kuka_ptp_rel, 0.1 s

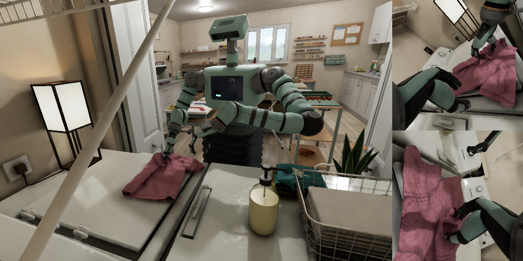R joints 20 23 -33 121 30 -96 35, 453 -122 55, 34 -27 -90, 82 55 14, 40, tips 13 13 104, 18 65 105, 3 65 105. L joints 48 48 -51 122 61 -74 58, 444 62 118, 14 -11 -98, -76 63 -18, 35, tips 13 -16 104, 18 -63 105, 4 -64 105. Torso joints 344. Base. Camera 1015 464 470, -76 -55 -35, -57 82 -6

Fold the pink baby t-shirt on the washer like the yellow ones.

R: PTP_REL {A1 0.11, A2 -0.12, A3 0.13, A4 0.14, A5 0.23, A6 -0.39, A7 0.02}
R: GRIP(39.7)
